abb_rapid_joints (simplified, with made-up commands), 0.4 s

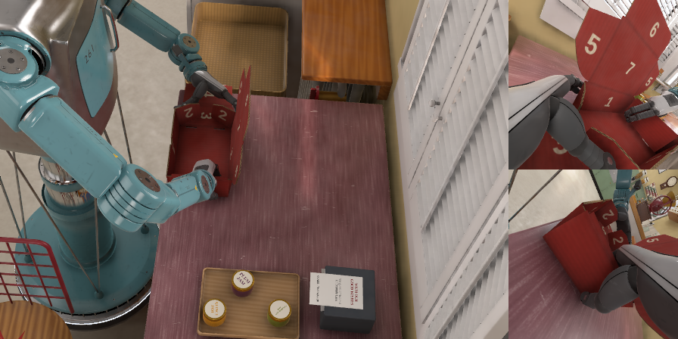R joints 75 33 -128 91 28 1 7, 399 -89 787, 33 12 -94, -15 99 8, 17, tips 15 33 123, 20 66 124, 4 64 124. L joints -6 23 -18 80 122 -41 -35, 355 108 816, -5 -96 -26, -100 5 0, 96, tips 15 36 106, 21 -130 107, 4 -130 108. Torso joints 380. Base. Camera 513 -1057 2224, -1 59 -81, 99 11 6
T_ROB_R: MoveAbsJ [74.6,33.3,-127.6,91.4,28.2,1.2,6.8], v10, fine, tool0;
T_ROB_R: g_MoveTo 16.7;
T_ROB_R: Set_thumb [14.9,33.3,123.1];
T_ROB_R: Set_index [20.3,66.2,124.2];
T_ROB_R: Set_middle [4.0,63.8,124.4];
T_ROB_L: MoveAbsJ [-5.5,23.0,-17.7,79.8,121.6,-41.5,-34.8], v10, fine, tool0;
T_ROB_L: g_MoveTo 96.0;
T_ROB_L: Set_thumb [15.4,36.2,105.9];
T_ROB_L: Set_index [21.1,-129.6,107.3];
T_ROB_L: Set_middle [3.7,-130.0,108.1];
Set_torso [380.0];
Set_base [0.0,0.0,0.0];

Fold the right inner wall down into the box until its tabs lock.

T_ROB_R: MoveAbsJ [73.7,32.9,-127.4,90.4,28.0,0.9,6.6], v20, fine, tool0;
T_ROB_R: g_MoveTo 1.7;
T_ROB_R: Set_thumb [16.9,44.4,120.0];
T_ROB_R: Set_index [20.5,60.6,123.2];
T_ROB_R: Set_middle [4.3,58.5,122.6];
T_ROB_L: MoveAbsJ [-6.6,23.1,-17.6,81.0,121.4,-41.1,-34.8], v20, fine, tool0;
T_ROB_L: Set_thumb [15.6,36.7,106.4];
T_ROB_L: Set_index [21.0,-129.8,107.1];
